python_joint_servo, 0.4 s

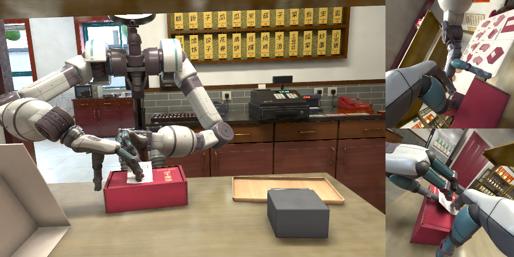R joints 79 43 -67 88 100 -45 -43, 772 -80 72, 10 26 -96, 33 90 28, 119, tips 21 -14 152, 30 130 154, 6 133 154. L joints 47 26 -61 112 -59 -56 54, 716 -32 119, 91 17 -37, -41 46 -79, 29, tips 22 -33 153, 30 -82 154, 5 -82 155. Torso joints 499. Base. Camera 1620 1 386, -96 18 -19, 19 98 -4
right.servo_j([1.374, 0.747, -1.176, 1.539, 1.750, -0.783, -0.758])
right.gripper.move(0.119)
right.move_thumb(0.021, -0.014, 0.152)
right.move_index(0.030, 0.130, 0.154)
right.move_middle(0.006, 0.133, 0.154)
left.servo_j([0.817, 0.456, -1.064, 1.955, -1.031, -0.973, 0.951])
left.gripper.move(0.029)
left.move_thumb(0.022, -0.033, 0.153)
left.move_index(0.030, -0.082, 0.154)
left.move_middle(0.005, -0.082, 0.155)
torso.move(0.499)
base.move(0.000, 0.000, 0.000)

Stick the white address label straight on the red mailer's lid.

right.servo_j([1.409, 0.765, -1.196, 1.546, 1.763, -0.811, -0.741])
right.move_index(0.030, 0.130, 0.153)
right.move_middle(0.006, 0.128, 0.155)
left.servo_j([0.817, 0.455, -1.064, 1.957, -1.029, -0.975, 0.948])
left.gripper.move(0.027)
left.move_thumb(0.022, -0.035, 0.153)
left.move_index(0.030, -0.082, 0.155)
